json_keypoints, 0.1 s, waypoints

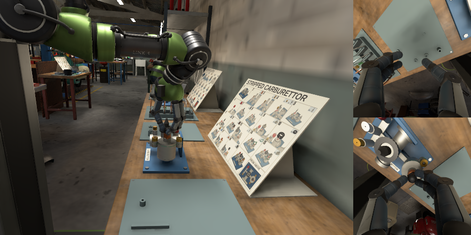R 411 -56 123, 1 1 -100, 80 -60 0, 14, tips 0 -18 145, 12 14 146, -12 12 147. L 397 238 145, 15 18 -97, -62 -75 -24, 40, tips 0 29 146, 12 -28 146, -12 -28 146. Base. Camera 388 -641 331, 8 96 -28, 100 -7 6
{"right": {"points": [410.2, -57.2, 243.1, 397.6, -46.3, 123.1, 424.4, -66.5, 123.1], "thumb": [0.0, -17.8, 144.9], "index": [11.5, 13.5, 146.5], "middle": [-11.5, 12.2, 146.9]}, "left": {"points": [378.8, 216.3, 261.8, 378.2, 215.6, 138.1, 415.1, 260.7, 152.2], "thumb": [0.0, 29.2, 145.7], "index": [11.5, -27.7, 146.5], "middle": [-11.5, -28.0, 146.5]}, "base": [0.0, 0.0, 0.000]}

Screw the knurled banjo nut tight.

{"right": {"points": [411.7, -54.6, 241.9, 410.0, -45.4, 121.8, 414.1, -65.0, 122.0], "thumb": [0.0, -8.1, 141.3], "index": [11.5, 6.7, 143.5], "middle": [-11.5, 4.7, 142.8]}, "left": {"points": [379.8, 217.5, 261.8, 378.3, 216.0, 138.1, 416.0, 260.9, 151.7], "thumb": [0.0, 29.5, 145.8], "index": [11.5, -27.3, 146.3], "middle": [-11.5, -28.2, 146.5]}, "base": [0.1, -0.2, -0.001]}
